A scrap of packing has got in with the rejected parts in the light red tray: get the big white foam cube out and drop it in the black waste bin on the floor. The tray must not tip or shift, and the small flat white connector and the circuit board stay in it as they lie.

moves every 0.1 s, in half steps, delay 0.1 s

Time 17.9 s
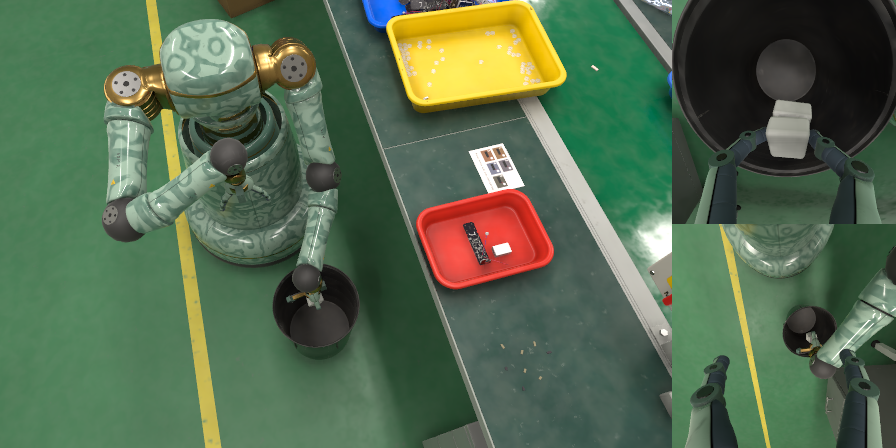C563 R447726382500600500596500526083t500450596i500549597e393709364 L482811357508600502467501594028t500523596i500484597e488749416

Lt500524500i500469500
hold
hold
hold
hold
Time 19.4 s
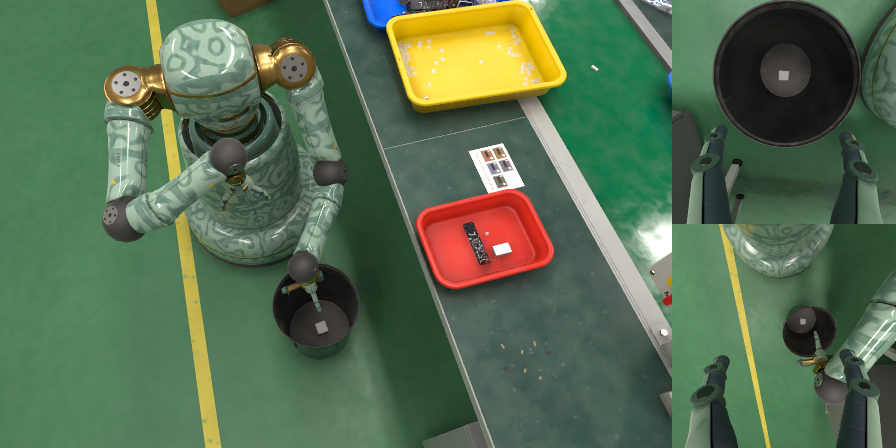C563 R447726382500600500596500526083t500450596i500549597e393709364 L481794356508600502467501594083t500550596i500450597e492749417

hold
hold
hold
hold
hold
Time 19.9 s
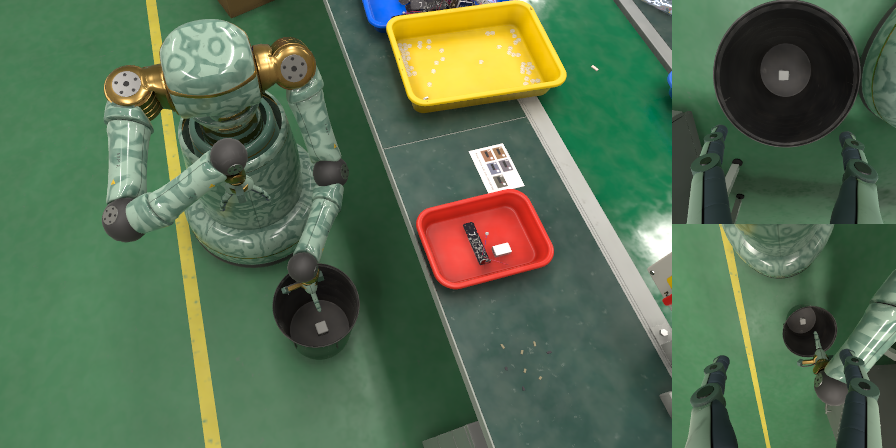C563 R447726382500600500596500526083t500450596i500549597e393709364 L481794356508600502467501594083t500550596i500450597e492749417

hold
hold
hold
hold
hold
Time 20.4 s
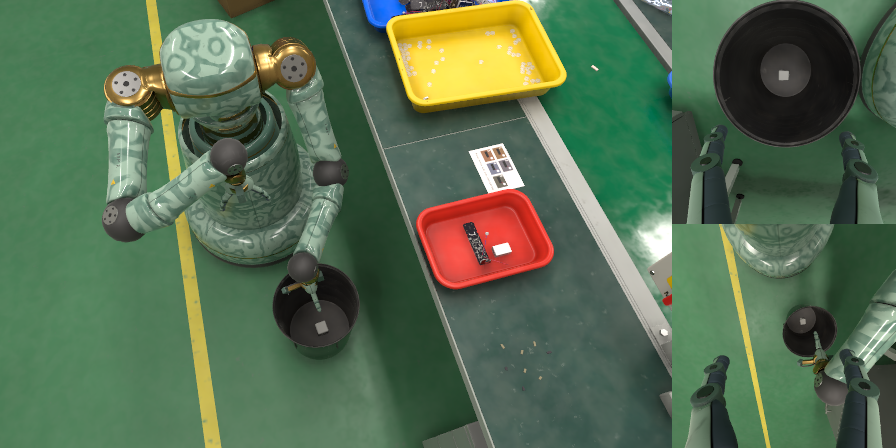C563 R447726382500600500596500526083t500450596i500549597e393709364 L481794356508600502467501594083t500550596i500450597e492749417

done
